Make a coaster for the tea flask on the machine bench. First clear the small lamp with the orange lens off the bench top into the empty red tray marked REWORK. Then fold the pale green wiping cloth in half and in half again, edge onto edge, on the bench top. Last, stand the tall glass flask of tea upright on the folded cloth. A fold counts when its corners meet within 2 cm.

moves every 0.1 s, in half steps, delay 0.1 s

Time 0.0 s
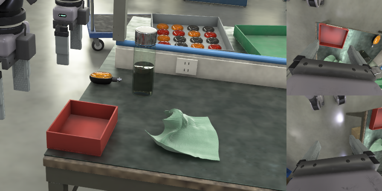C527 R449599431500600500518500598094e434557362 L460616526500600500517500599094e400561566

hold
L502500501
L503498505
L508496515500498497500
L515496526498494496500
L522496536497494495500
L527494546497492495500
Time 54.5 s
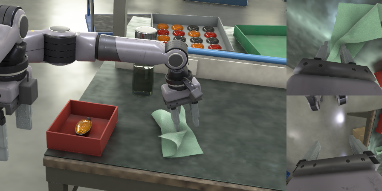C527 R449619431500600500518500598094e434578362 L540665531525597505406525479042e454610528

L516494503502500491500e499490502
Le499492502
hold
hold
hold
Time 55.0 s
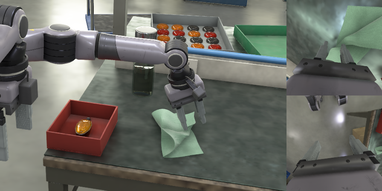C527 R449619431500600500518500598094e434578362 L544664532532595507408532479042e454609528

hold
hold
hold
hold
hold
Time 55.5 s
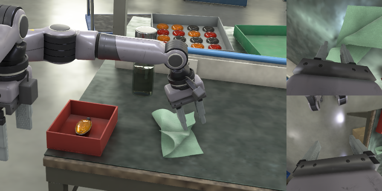C527 R449619431500600500518500598094e434578362 L543664532532595507408532479042e454609528

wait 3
L500498500
L500490500
L498480499
L495462496500500503500
L488450490498500506500
L473456470496500515500
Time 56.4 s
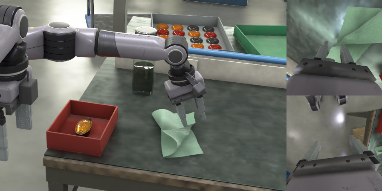C527 R449619431500600500518500598094e434578362 L543660532531595507407532479042e454607528

L459472453495500522500
L452484436495502525500
L448490434494500526500
L449494437492500525500
L454494443494500523500
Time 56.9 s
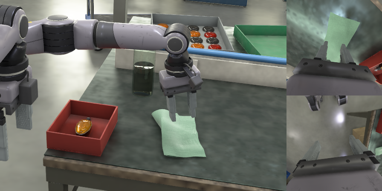C527 R449619431500600500518500598094e434578362 L532652520513599503403514478042e454603528

L465496458496500517500
L479496472497502510500
L490500487
L495502496500500503500
hold
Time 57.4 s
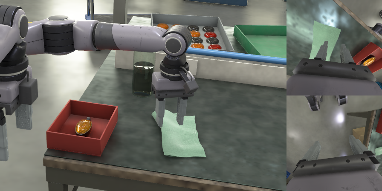C527 R449619431500600500518500598094e434578362 L524651510501600500402501479042e454603527

hold
L505500512500502497496e500490503
L508504528501504496483e494496511
L512508551502506494500e490502515
L516514571502510491468e489508519
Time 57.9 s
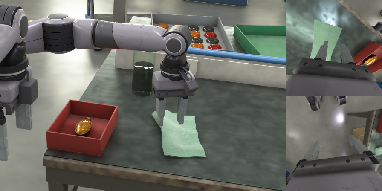C527 R449619431500600500518500598094e434577362 L525652512501600501402502480042e454602528

L521514588505512488500e489502519
L521516593506512487491e493504518
L521520590505512488500
L515530582505510488500
L507540563505506491500
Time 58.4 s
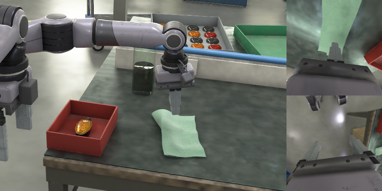C527 R449619430500600500518500598094e434577362 L530656534511599503401511490000e452604531

L499546546
L492542525502500501500
L487536513499498504500
L481530505498498506500
L477526502498496509500
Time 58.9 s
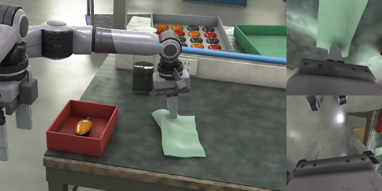C527 R449619431500600500518500598094e434577362 L530667545513599504401514493000e451609534

L472516500497490510500
L469508497495484512500
L464508499494480511500
L464508499494478511500
L469508497495482509500
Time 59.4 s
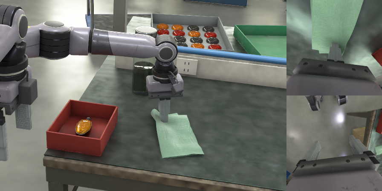C527 R449619430500600500518500598094e434577362 L523669545505600502402506482000e448610538

L476508498496486507500
L486506498498492506500
hold
hold
L497506500
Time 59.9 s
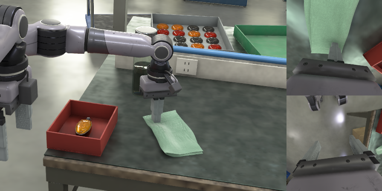C527 R449619430500600500518500598094e434577362 L518670545500600500404500472000e446610541

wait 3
L500506497
L502506494
L503506490500502500500
L506504489500504500500
L505494494499508502500
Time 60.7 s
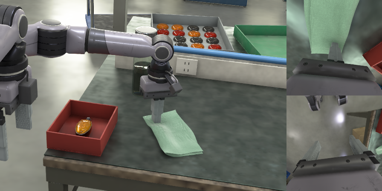C527 R449619430500600500518500598094e434577362 L518670544500600500404500472000e446610540

L505482497499512502510
L504466501500522500506
L505458504501530498509
L506470505501536498500
L508486506500536500513
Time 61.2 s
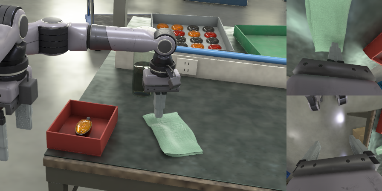C527 R449619431500600500518500598094e434577362 L520664544500600501401500488000e447608539

L509494505500536500500
L506496505501536498505
L506498505501538498500
L506500505501538498505
L507498504501536498500
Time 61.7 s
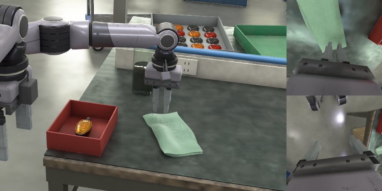C527 R449619431500600500518500598094e434577362 L521661545501600501402501521018e449607537

L506498505501536498505
L506498505501536498500
L506498505503536500505
L506498505502536501500
L506498505500538500505
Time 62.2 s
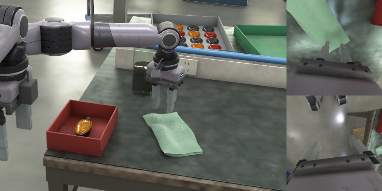C527 R449619431500600500518500598094e434577362 L523661546503600502415501552033e450607535

L506498505501538498500
L506496505501536498505
L506496505501536498500
L506498505501536498505
L506498505501536498500
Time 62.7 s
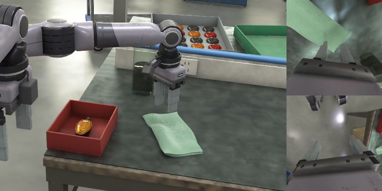C527 R449619430500600500518500598094e434577362 L525660548504600502437501578043e452606531

L506498505503536500506
L506498505503536500500e521492455
L505498504501534498500e519492456
L502498501500522500500
hold
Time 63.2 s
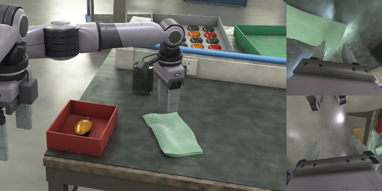C527 R449619430500600500518500598094e434577362 L526660549505600501466500594054e456605523

hold
L500500500500500500503
hold
hold
hold
hold
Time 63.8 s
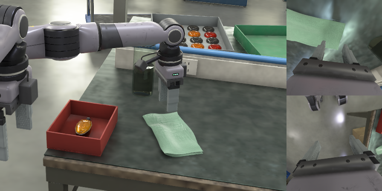C527 R449619431500600500518500598094e434577362 L526659549505600501469500595057e456605523

hold
hold
L500508500e492506522
L497516500e479510547
L492528501500502500497
L490536499
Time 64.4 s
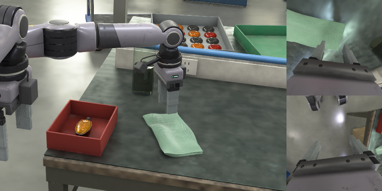C527 R449619431500600500518500598094e434577362 L526662549505600502469500595057e454606528

L494534498498502499500
L496530499497502497500
L497524500
L499520502
hold
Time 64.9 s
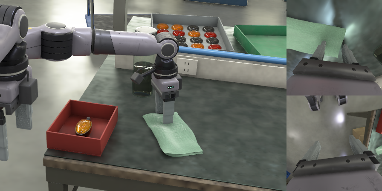C527 R449619431500600500518500598094e434577362 L524670549506600500471502596054e450610534

L500508500500500500500
hold
hold
L502508501502500501495
hold
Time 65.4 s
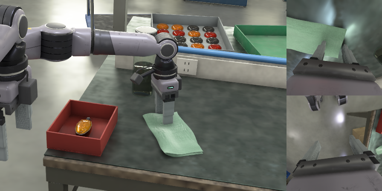C527 R449619430500600500518500598094e434577362 L524670549506600499471503596054e450610534

L501510498
L501510496500500500500
L502510494500500500495
L504508493
L503508497502500501495
